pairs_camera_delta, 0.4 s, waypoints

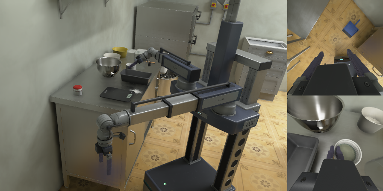R -119 -247 2057, -79 48 39, 15 -47 87, 8. L -180 328 1110, -8 89 46, -51 -43 75, 80. Camera 1702, 8 -89 -46

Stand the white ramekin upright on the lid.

R: position x=+0 y=+2 z=+0 rotation rx=+0.2 ry=+0.0 rz=-0.1 grip=-8 | L: position x=+0 y=+3 z=+2 rotation rx=+0.0 ry=+0.0 rz=+0.0
